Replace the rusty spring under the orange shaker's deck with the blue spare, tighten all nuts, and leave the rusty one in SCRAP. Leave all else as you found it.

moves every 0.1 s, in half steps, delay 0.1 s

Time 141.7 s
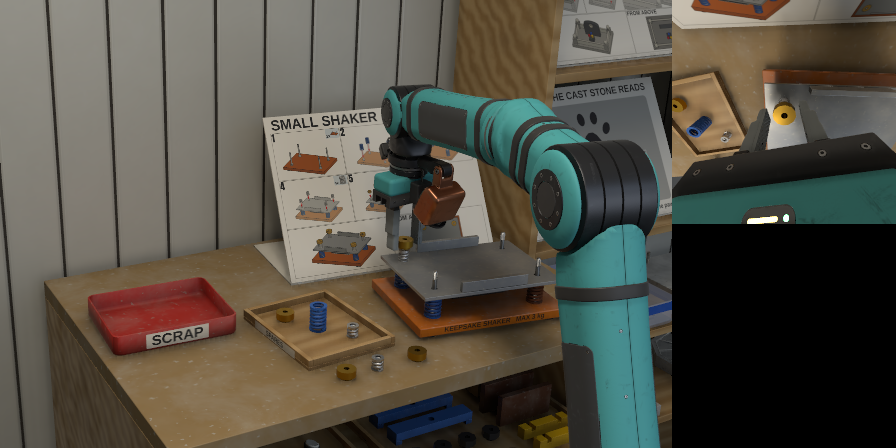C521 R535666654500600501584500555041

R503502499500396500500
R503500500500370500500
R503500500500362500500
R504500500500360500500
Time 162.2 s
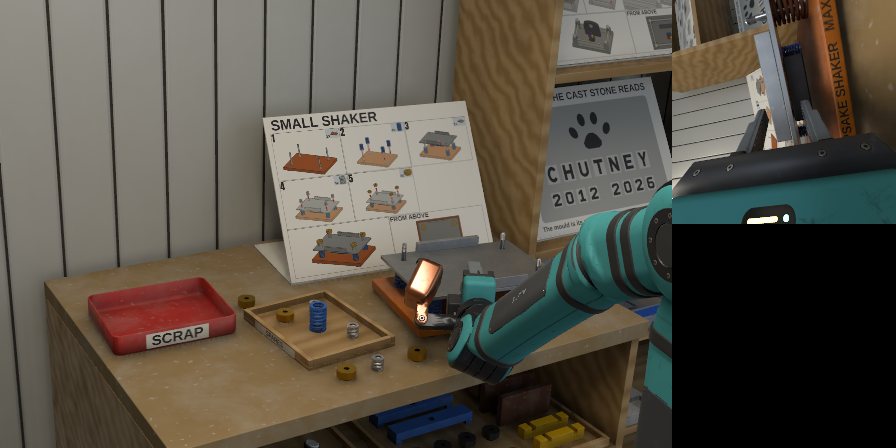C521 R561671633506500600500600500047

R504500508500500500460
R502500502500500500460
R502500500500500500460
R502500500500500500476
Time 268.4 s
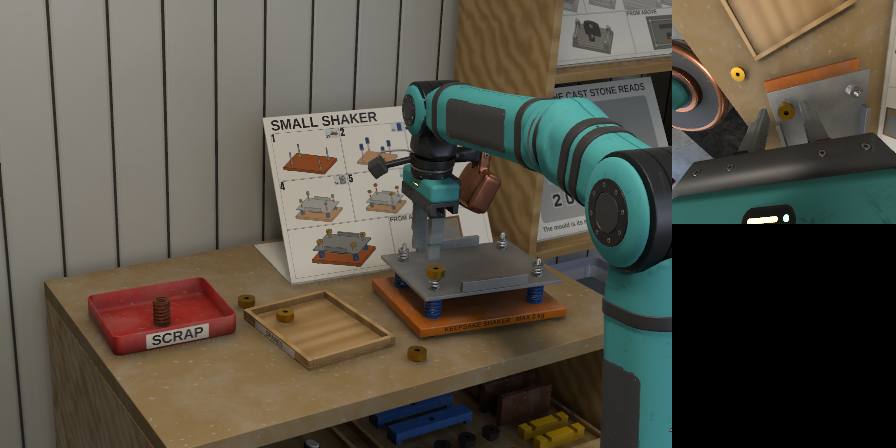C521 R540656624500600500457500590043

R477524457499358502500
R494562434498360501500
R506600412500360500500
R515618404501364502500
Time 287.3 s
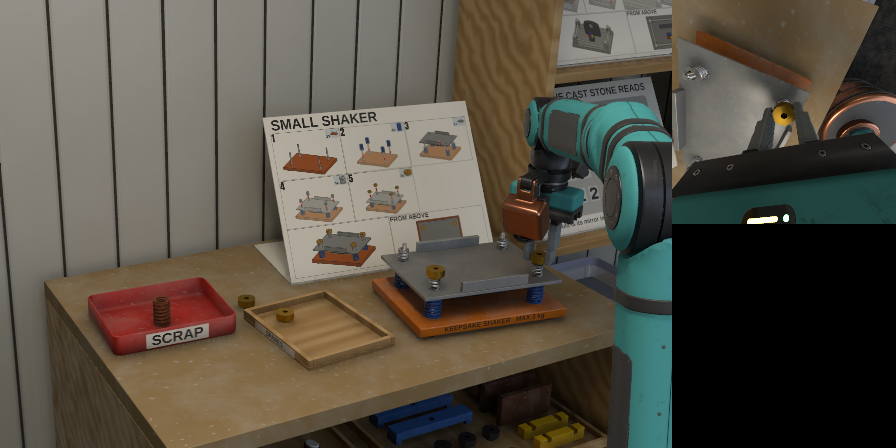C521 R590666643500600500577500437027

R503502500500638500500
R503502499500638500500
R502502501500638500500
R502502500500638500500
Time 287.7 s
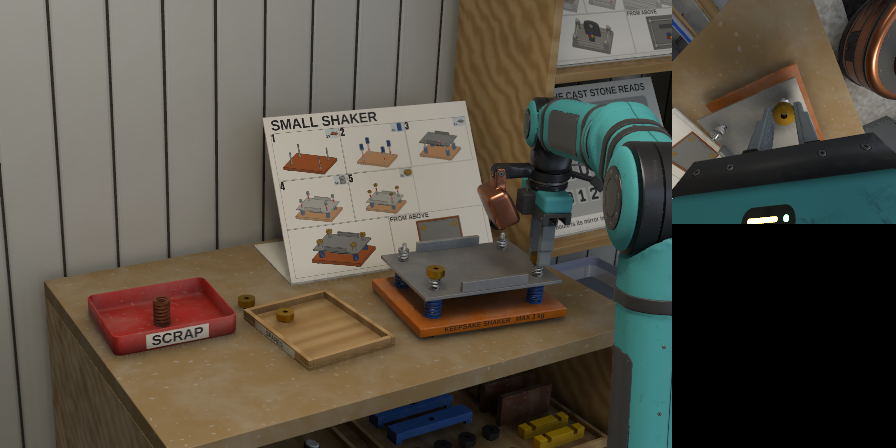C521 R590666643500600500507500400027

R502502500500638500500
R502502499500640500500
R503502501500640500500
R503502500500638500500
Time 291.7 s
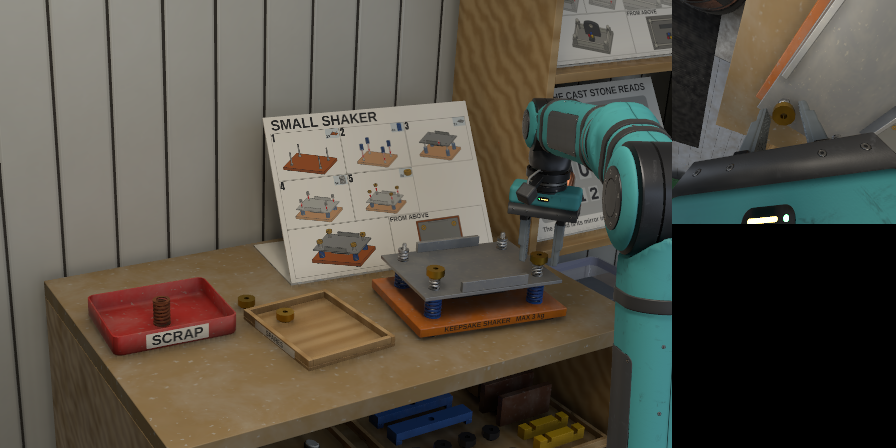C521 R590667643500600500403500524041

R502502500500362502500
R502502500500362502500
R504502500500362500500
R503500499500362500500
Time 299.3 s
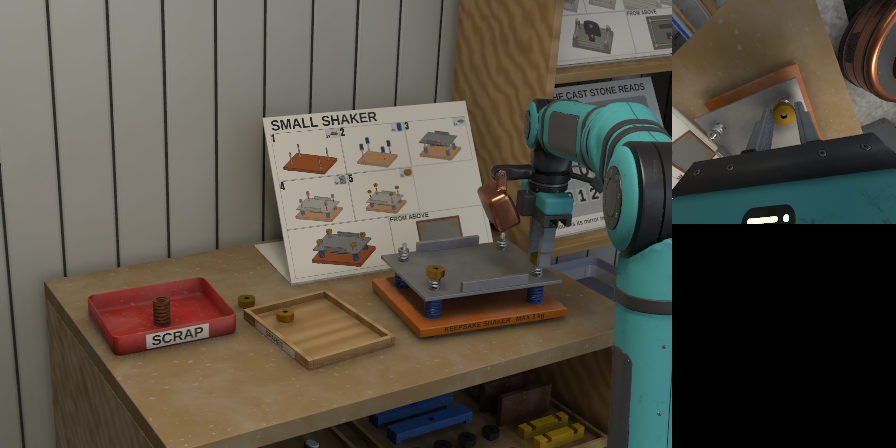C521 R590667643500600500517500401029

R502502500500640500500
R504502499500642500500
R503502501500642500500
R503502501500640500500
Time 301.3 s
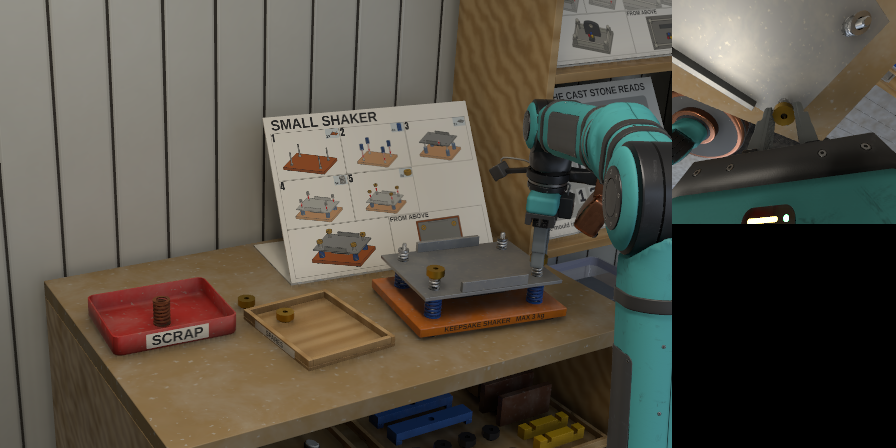C521 R590667643500600500536500593027

hold
hold
R503500501500504500516
hold
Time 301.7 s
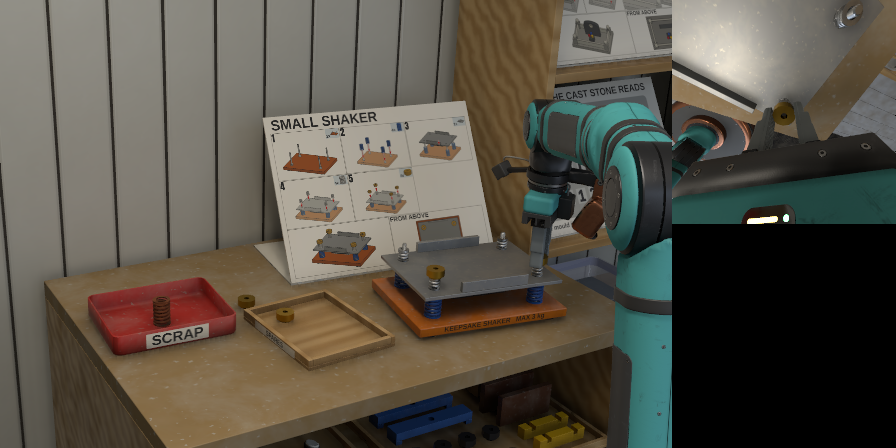C521 R590667643500600500542500591028

hold
hold
R502500499
R500486500
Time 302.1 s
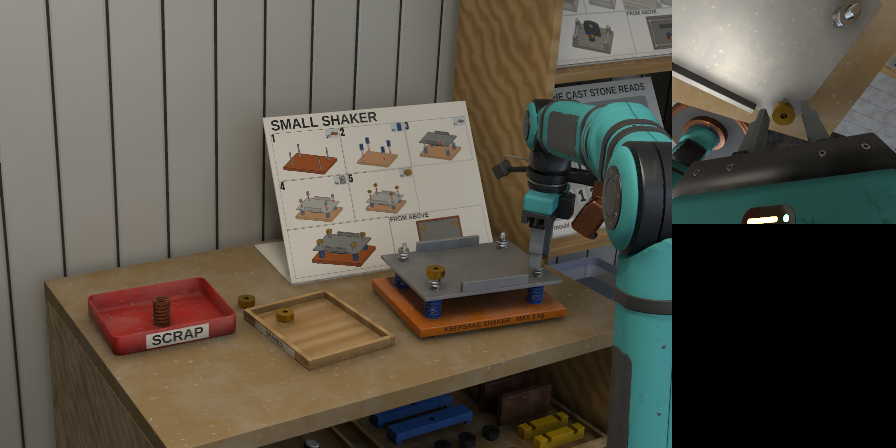C521 R590667643500600500543500590044

R495468503500496500500
R464452513500478500500
R427446523500456500500
R384460529498432501500
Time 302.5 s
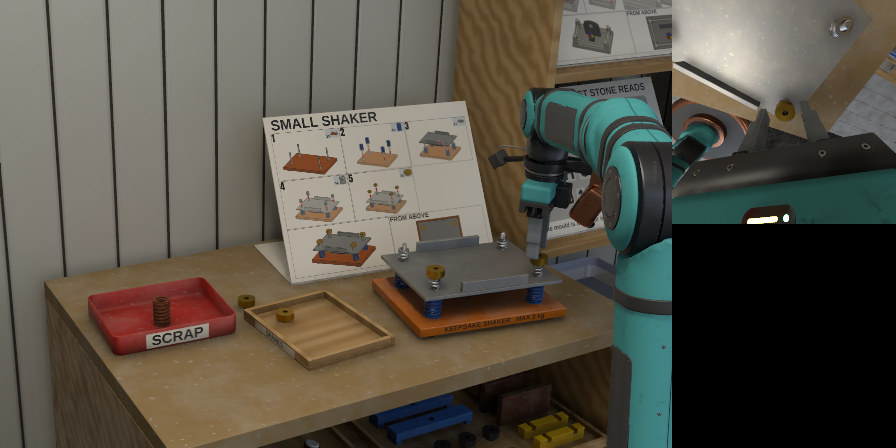C521 R587662644500600500537500593044

R358478525498416501500
R345504505500404502500
R341524481500398502500
R341538465500392502500
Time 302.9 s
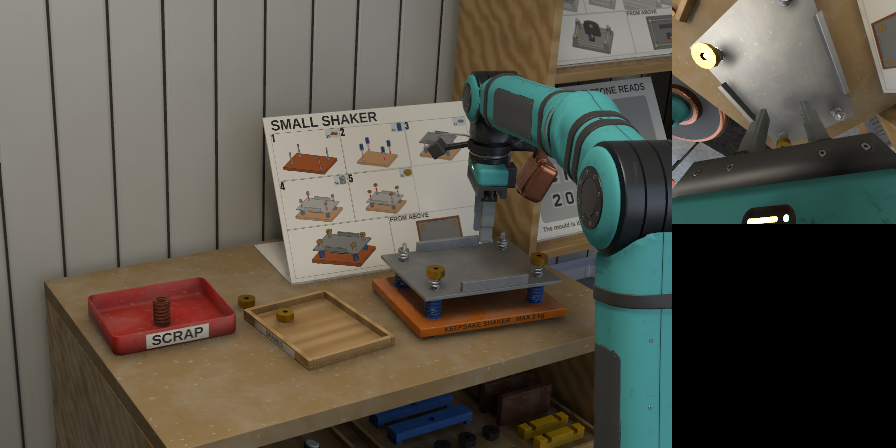C521 R563658648501600500489500599044

R341546458500388502500
R342548456499382502500
R342548455501378503500
R342548454500374503500
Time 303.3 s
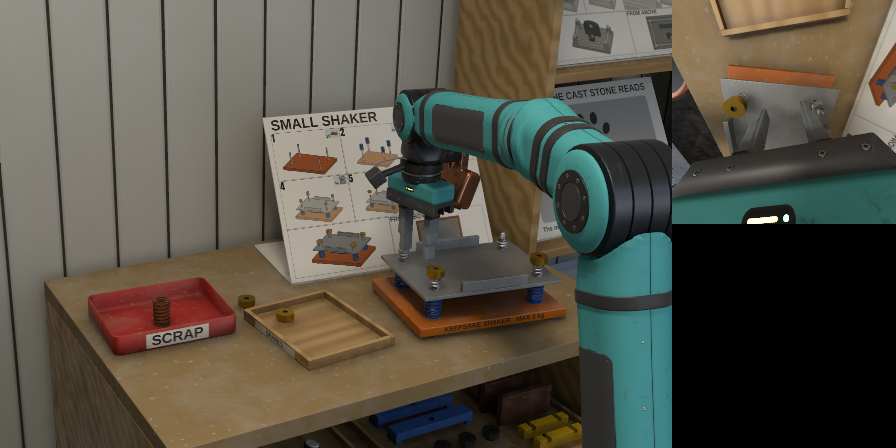C521 R535665641501600500430501572044

R341548452500372503500
R341548452499374503500
R344548452499378503500
R352548454500388502500
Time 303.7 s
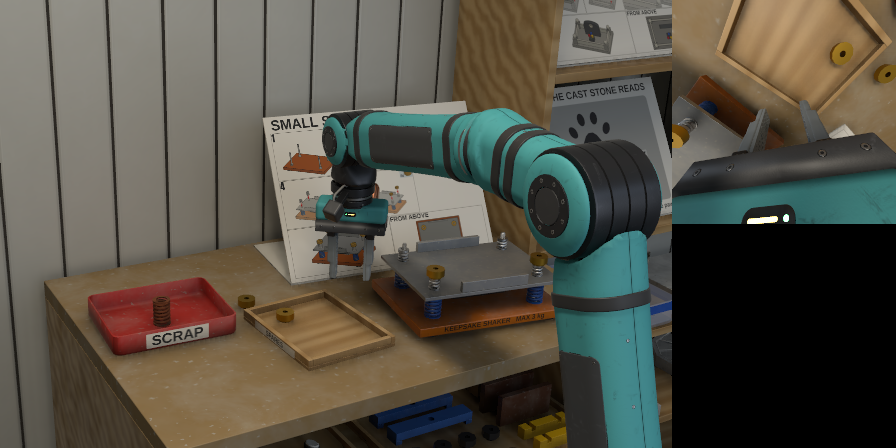C521 R508673633501600500400501505044

R367548459500400502500
R406544470500428502500
R449538483499458502500
R482524496
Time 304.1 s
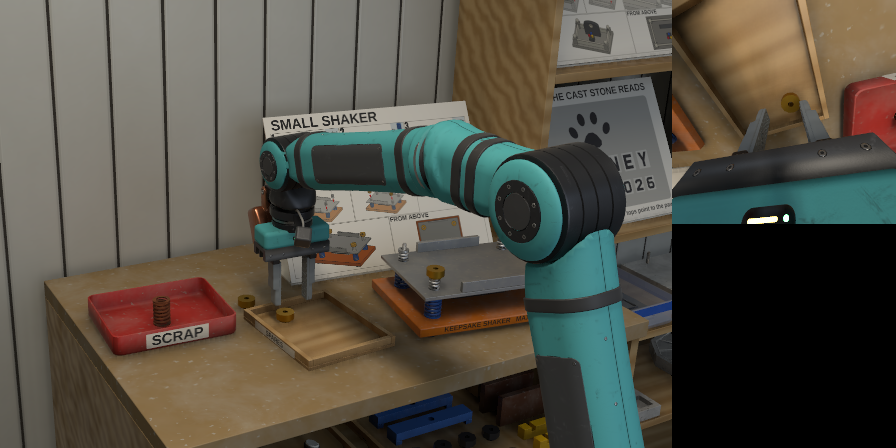C521 R487681626501600500412501452044

R498512499
hold
R503502499
hold
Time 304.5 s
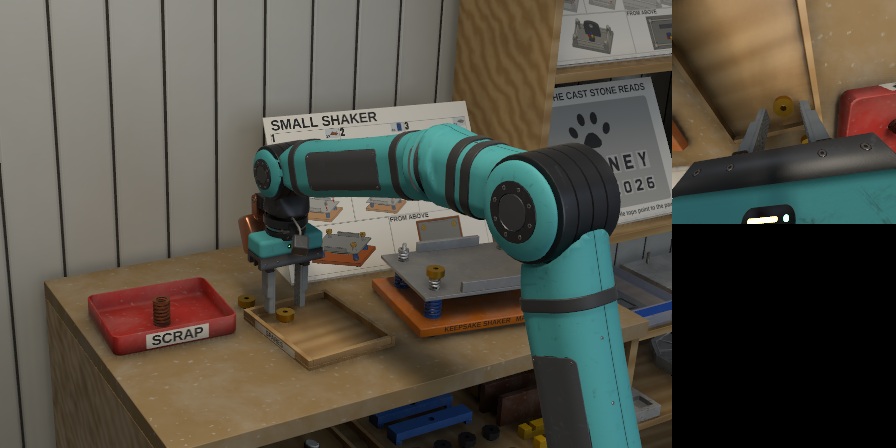C521 R485683626500600500414500449044

hold
R504510500
R504520500
R504528500
R503524499
R503514499
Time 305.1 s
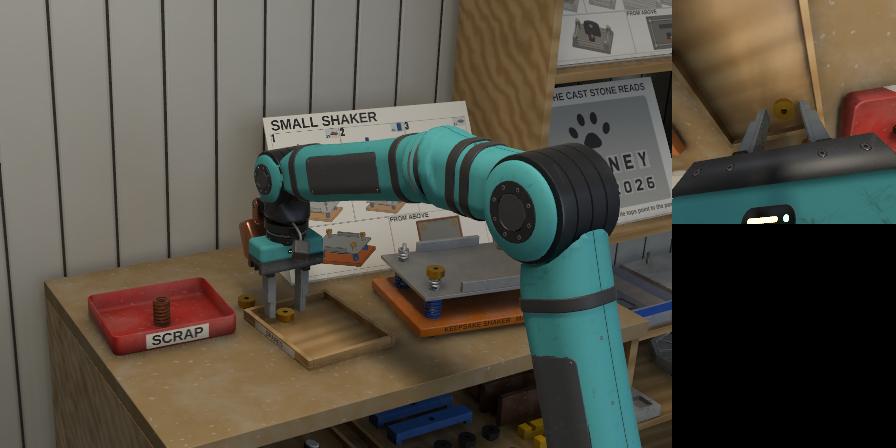C521 R486686626500600500414500449044

R503506499499500502460
R503502499499500502460
R503500502500500500460
R503500502500500500490
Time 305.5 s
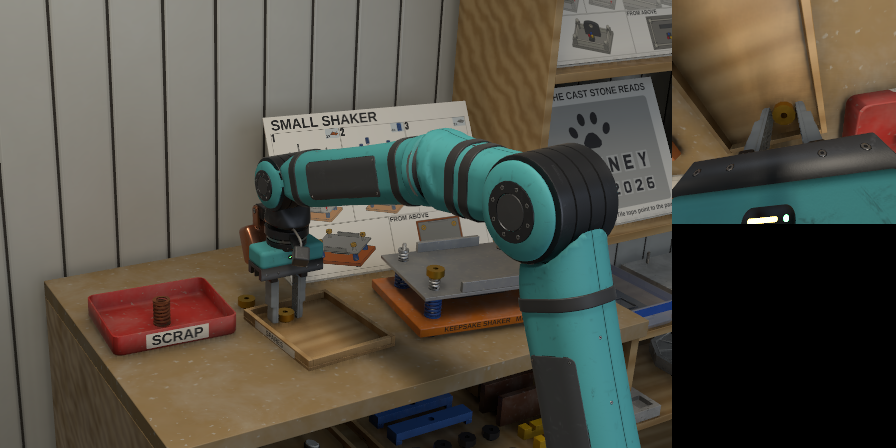C521 R486688626500600500414500449027

R502500501500500500490
R503500499500500500490
hold
hold
hold
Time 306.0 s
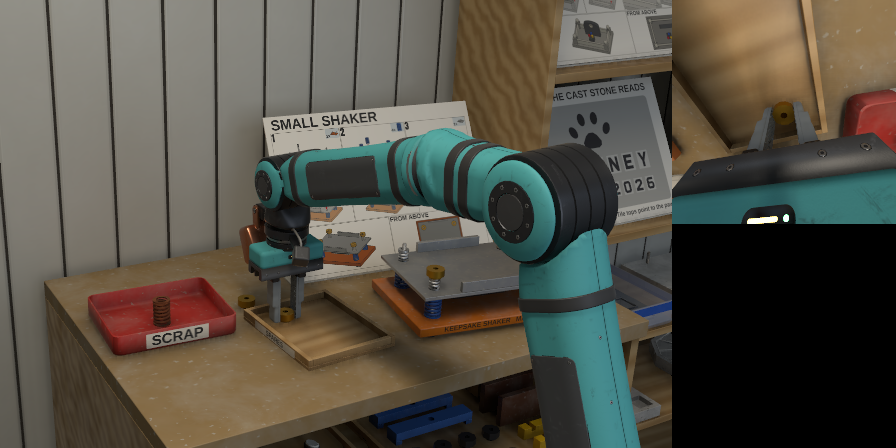C521 R486688626500600500414500449027

hold
R504486500
R511470504500494500500
R538448518500472500500
R573436534500448500500
R608428551499422502500
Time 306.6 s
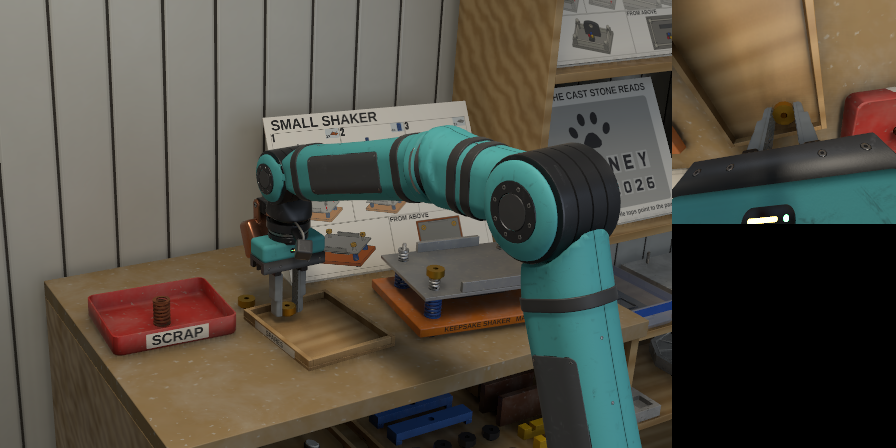C521 R487684627500600500416500445027

R630428561499406502500
R640430566500396500500
R643432567502394499500
R645434568502392499500
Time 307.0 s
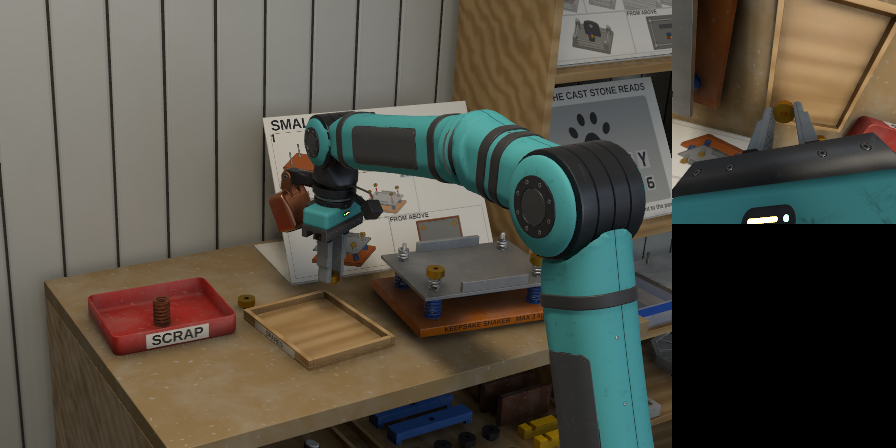C521 R507672636499600500453499412027

R646436568500392500500
R649452571500390500500
R651468572500388498500
R651486573500388498500
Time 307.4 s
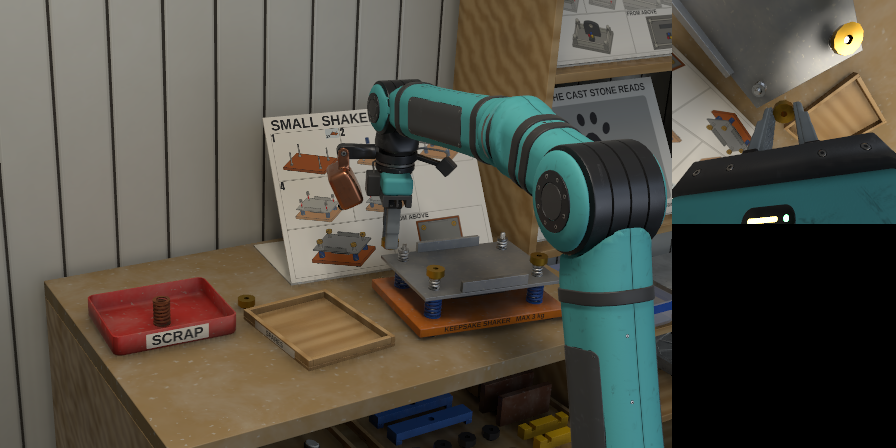C521 R531661648499600500515500401027

R651496572501388498500
R654502573501386498500
R655504573501386498500
R643506569501394499500
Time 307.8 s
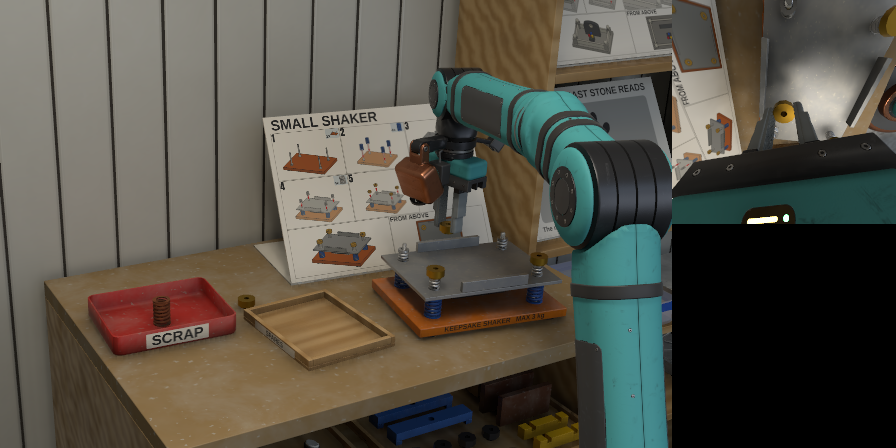C521 R556659660499600500572500431027

R623514557500410500500
R582518539500438500500
R544524522
R514518507502488498500
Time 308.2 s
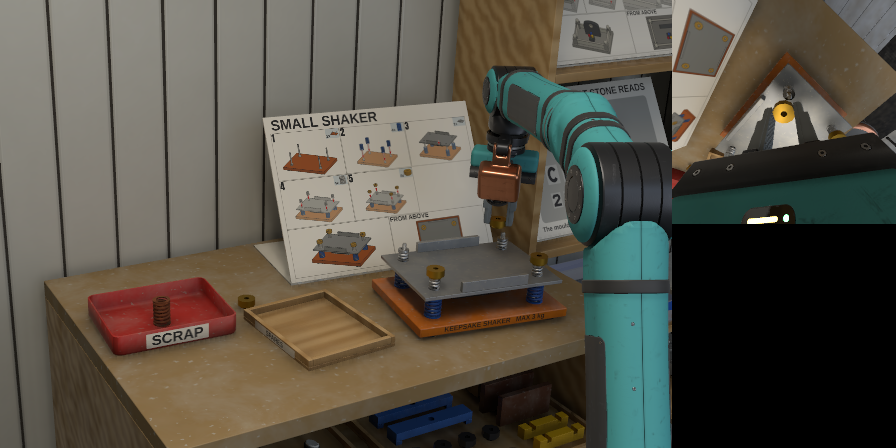C521 R578661670499600500598501480027

hold
hold
hold
hold
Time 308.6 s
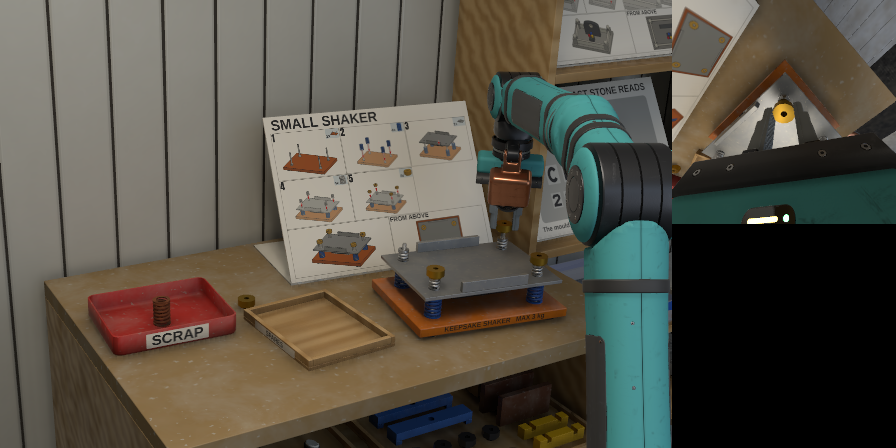C521 R579663671500600500599500485027

hold
R502502500
R502504498
R502510498
R503514495
R504516497
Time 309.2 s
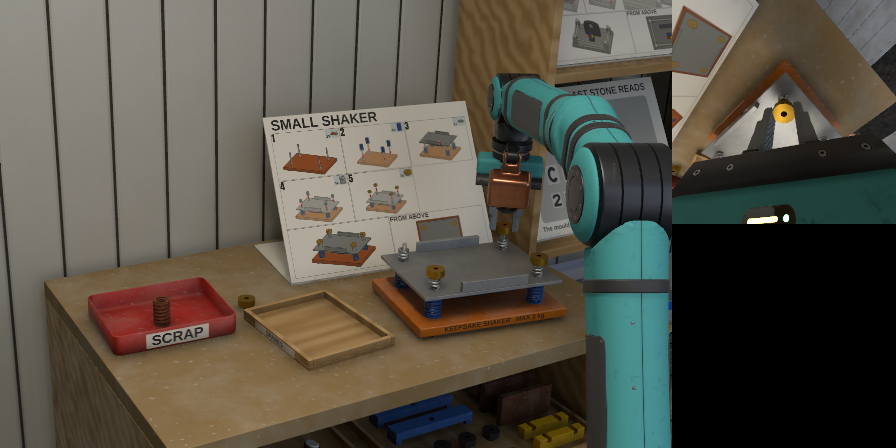C521 R579663671500600500599500485027

R504520497
R504522497496500501500
hold
hold
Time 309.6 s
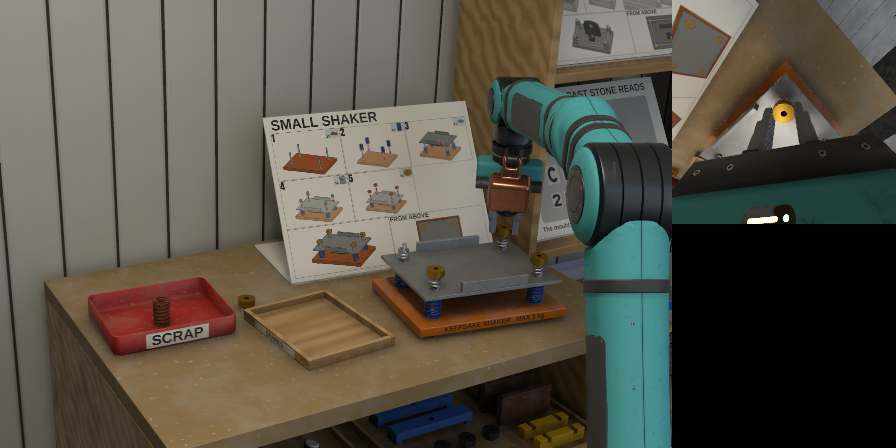C521 R579665671500600501599500485027

R502506498
R502504498
R502502498
hold
R501502496
hold
hold
R503502495
hold
hold
R504502497
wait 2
R502502500
hold
R500502498
hold
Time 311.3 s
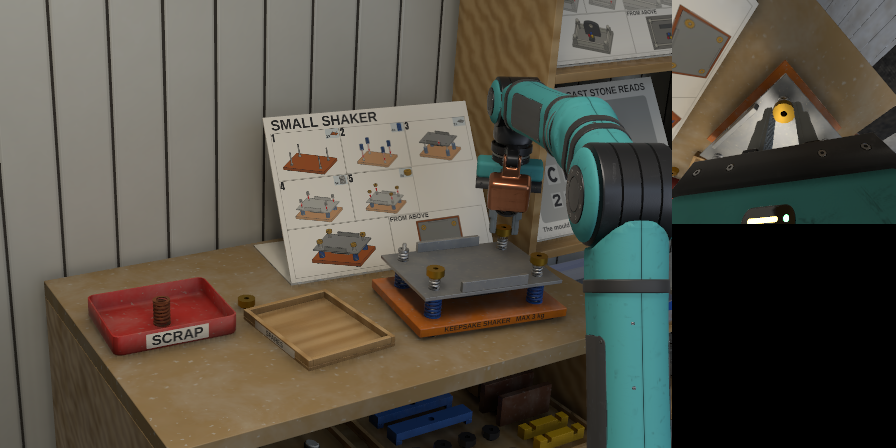C521 R579665671500600501599500485027

hold
R502502500
R504502501
hold
hold
R502506502
R502510502
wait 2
R502510502500546500500
R502510502498590500500
R502510502498628500500
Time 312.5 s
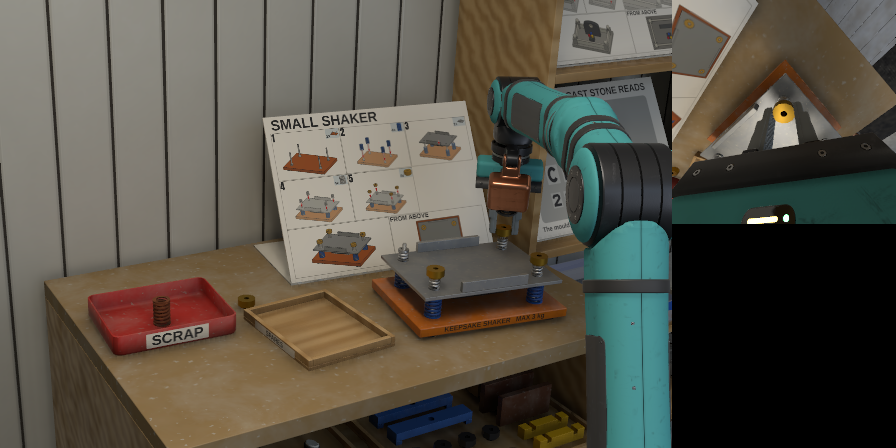C521 R579665671500600500598500481027

R503510501498636501500
R504510502500640500500
R504510502500640500500
R504510501500640500500
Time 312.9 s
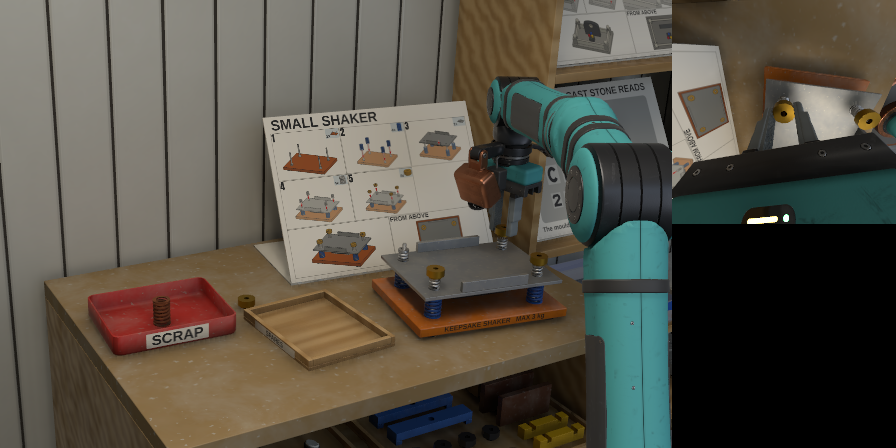C521 R579665671500600500558500418027

R504510502500640500500
R504510501500640500500
R504510500500640500500
R504510499500640500500
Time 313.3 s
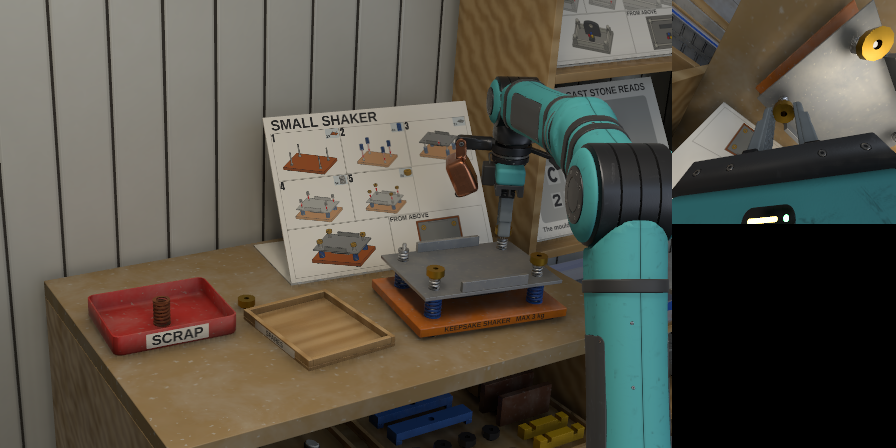C521 R579665671500600500480500402027

R504510500500640500500
R504510499500640500500
R504510498500640500500
R503510499500640500500
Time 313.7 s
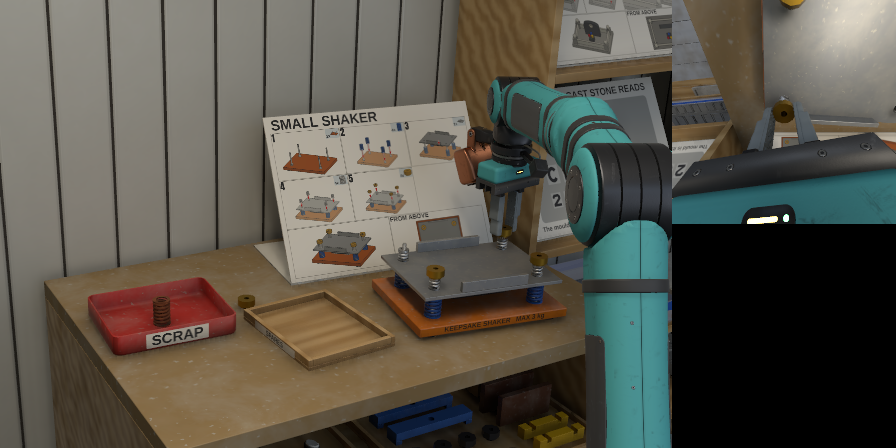C521 R579665671500600500415500447027

R503510499500638500500
R504510499500638500500
R504510498500640500500
R504510499498640501500
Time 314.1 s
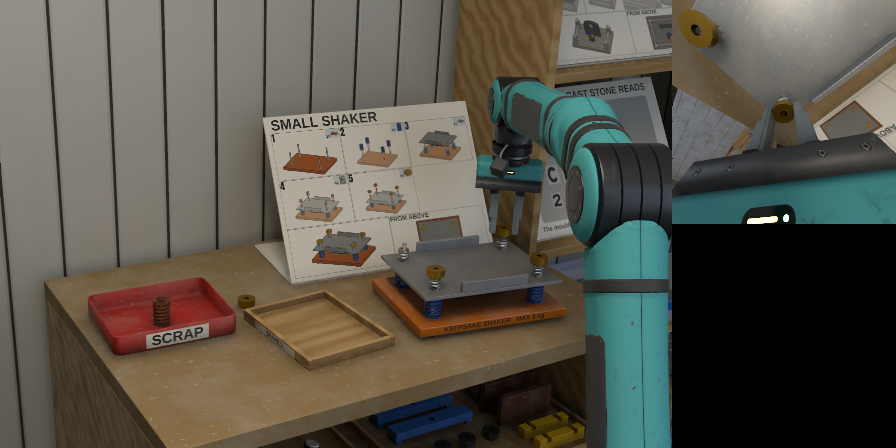C521 R579665671500600500403500525027

R502510499498640501500
R502510499498640501500
R501510498500640500500
R503510499500640500500
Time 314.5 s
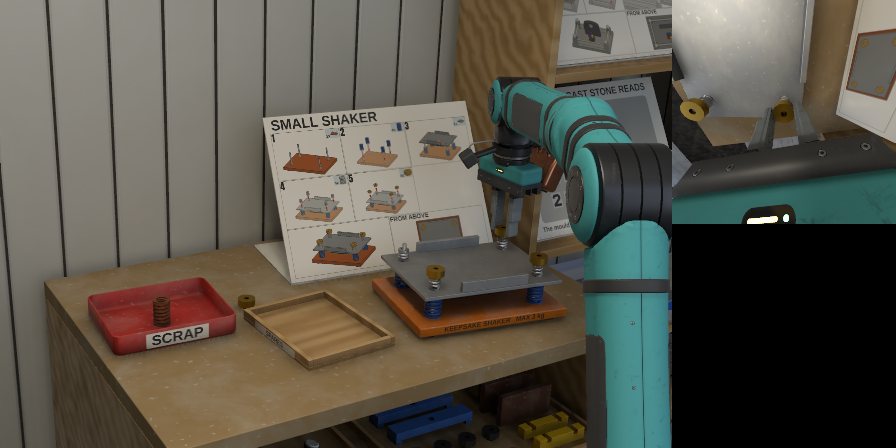C521 R579665671500600500452500588027

R502510501500640500500
R502510500500640500500
R502510500498640500500
R503510501498638501500
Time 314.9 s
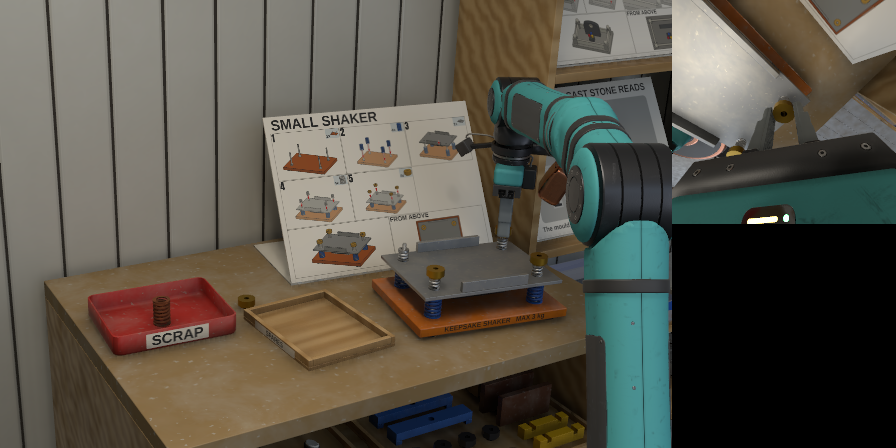C521 R579665671500600500532500595027

R501508502498638501500
R501508501500618500500
R502508501500578500500
hold
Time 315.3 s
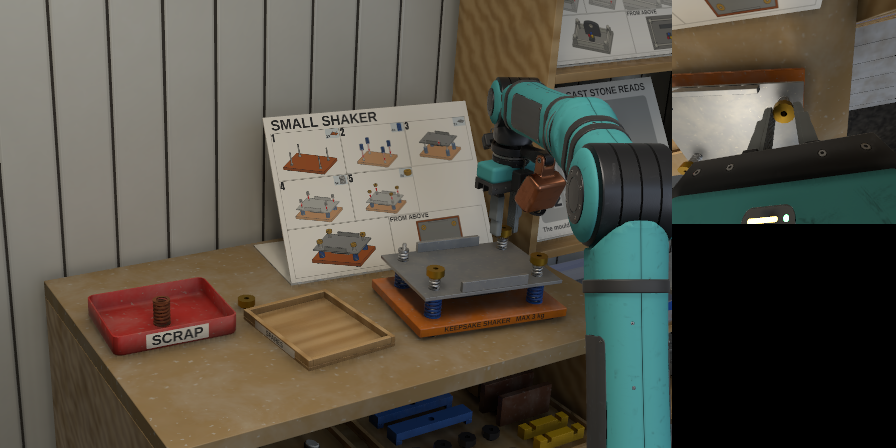C521 R579665671500600500590500544027

hold
hold
hold
R501508503499456502514
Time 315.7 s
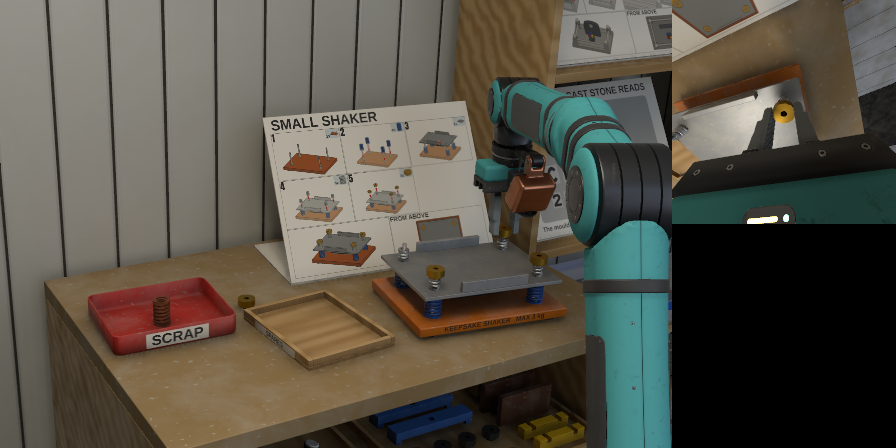C521 R579665671500600500595500530027

R501508503499410502500
R504506501500372500500
R504500497502362501500
R504500498502362501500
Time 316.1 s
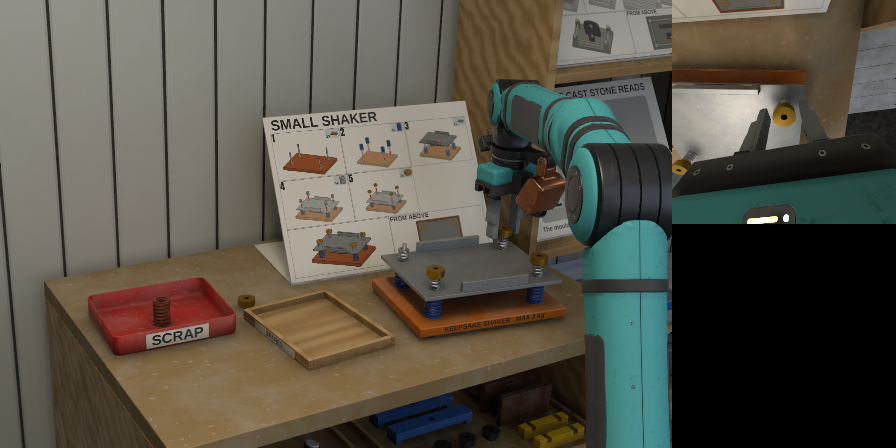C521 R579666671500600499576501565041

R503500500501362502500
R503500501500362500500
R502500499502362499500
R502500500502362500500
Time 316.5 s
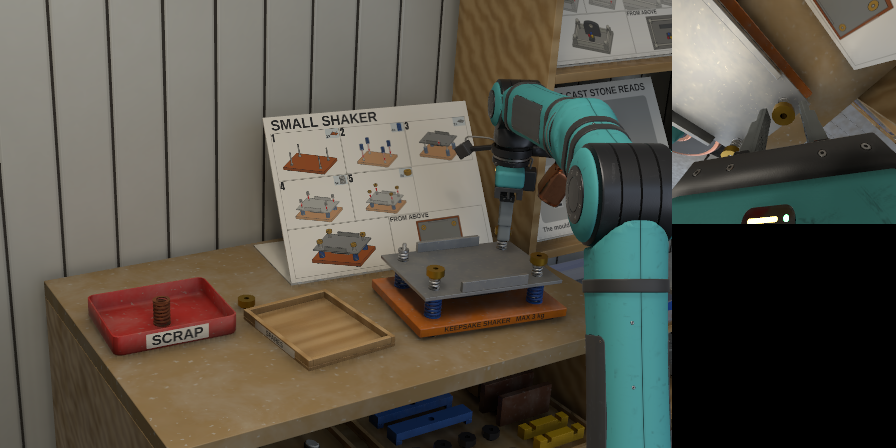C521 R579666671499600500505500600041

R502500498502362500500
R504500500500362500500
R503500499500362500500
R503500500500362500500
